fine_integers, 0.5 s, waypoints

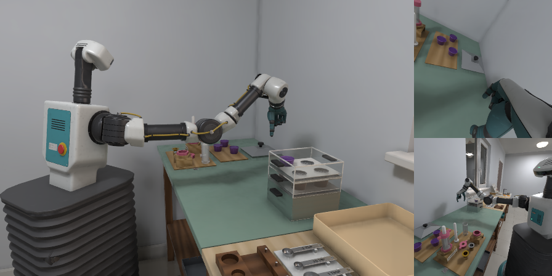R 590 -561 213, 0 0 -100, 96 29 0, 41, tips 15 8 124, 15 85 126, 6 44 74, -10 41 66, -21 39 59. Base. Camera -663 -1024 521, 82 52 -25, 54 -84 -1
58990,-56117,21267,-18745,-25194,-41,4116,1492,830,12426,1481,8516,12573,624,4376,7383,-1028,4060,6597,-2130,3934,5914,0,0,0

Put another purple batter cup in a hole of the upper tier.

59056,-56070,21321,-18744,-25205,-14,4150,1492,844,12428,1480,8512,12575,625,4377,7393,-1040,3982,6504,-2091,3937,5932,3253,-4644,2746
